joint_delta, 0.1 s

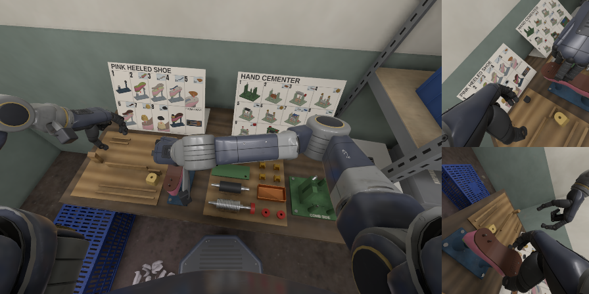R joints 4 67 -89 104 33 -67 12, 382 147 198, 45 -6 -89, 12 99 -1, 64, tips 15 8 124, 24 85 125, 7 88 125, -10 41 58, -22 41 52. L joints 92 82 -86 110 92 -60 -14, 423 333 253, 0 0 -100, -87 49 0, 53, tips 15 -13 124, 24 -80 125, 6 -81 125, -10 -40 66, -21 -39 60. Torso joints 649. Base. Head 0 57. Camera 103 2 697, 54 0 -84, 0 -100 0

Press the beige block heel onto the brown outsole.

R534537553498664453438502t500499500i500501500m499499500r500499503l501497504 L486452483460550467314501t500500500i500500500r500500499l501500500 B500500500
